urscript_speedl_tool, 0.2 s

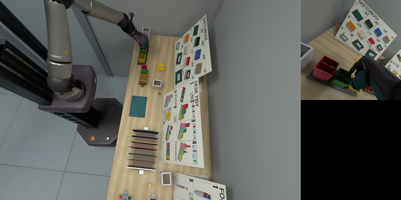R -41 789 715, 1 100 2, 97 0 -23, 0, tips 15 36 125, 16 58 125, 6 44 74, -10 40 66, -22 39 60. Base. Camera 881, 1 93 36, 100 -1 0

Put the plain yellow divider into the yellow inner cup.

speedl(in_tool([-0.077, 0.033, -0.075, 0.21, -0.07, 0.55]), a=5)
rq_move(252)
set_thumb([0.000, 0.000, 0.000])
set_index([-0.001, 0.001, -0.001])
set_middle([0.000, 0.000, 0.000])
set_ring([0.000, 0.000, 0.000])
set_little([0.000, 0.000, 0.000])
set_base([0.000, 0.000, 0.00])
